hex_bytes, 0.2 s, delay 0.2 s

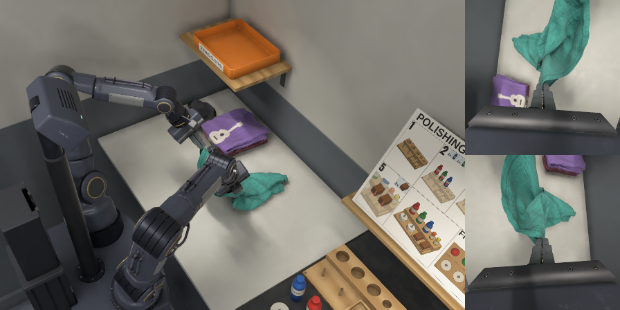R 44 1200 1032, 21 88 43, 80 -41 44, 2. L -74 1200 1218, 47 88 3, -70 40 -59, 2. Base. Camera 1404, 2 72 70, 100 -3 0

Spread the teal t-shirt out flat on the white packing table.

7F780A7FF800800800FD27FD7FD803800800800FC8800800800
